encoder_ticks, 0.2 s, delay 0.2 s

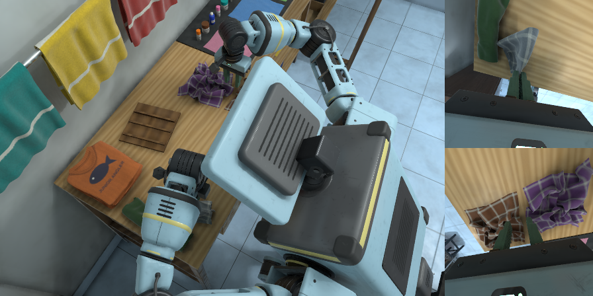R joints 140 58 -80 102 101 -109 -37, 511 -325 909, 0 0 -100, 99 -10 0, 31. L joints 151 33 -88 114 114 -97 81, 434 116 920, 1 2 -100, -2 -100 -2, 4. Torso joints 230. Base. Camera 217 372 1811, 21 -43 -88, -91 -41 -2
3637,2703,1141,3212,3201,812,1629,31,3767,2426,1050,3344,3342,947,2973,4,230,0,0,2048

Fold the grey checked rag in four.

3637,2703,1141,3212,3201,812,1628,31,3783,2494,1084,3315,3365,890,2873,4,230,0,0,2048
